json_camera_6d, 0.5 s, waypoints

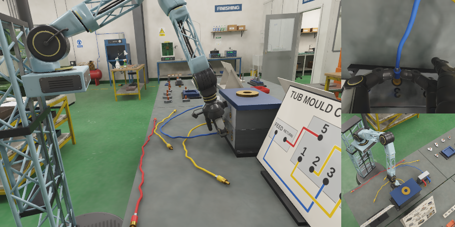R 240 94 1023, 34 87 35, -9 -35 93, 10, tips 0 -20 156, 30 94 177, 0 14 159, -30 94 176. Camera 457, -5 -95 -30
{"arm": {"position": [0.240, 0.094, 1.023], "rotation": [-0.935, 0.353, 0.042, -0.088, -0.345, 0.934], "gripper": 0.010, "thumb": [0.000, -0.020, 0.156], "index": [0.030, 0.094, 0.177], "middle": [0.000, 0.014, 0.159], "ring": [-0.030, 0.094, 0.176]}}

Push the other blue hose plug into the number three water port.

{"arm": {"position": [0.248, 0.094, 1.023], "rotation": [-0.937, 0.346, 0.041, -0.084, -0.339, 0.937], "gripper": 0.000, "thumb": [0.000, 0.002, 0.144], "index": [0.030, 0.095, 0.176], "middle": [0.000, -0.020, 0.135], "ring": [-0.030, 0.094, 0.176]}}
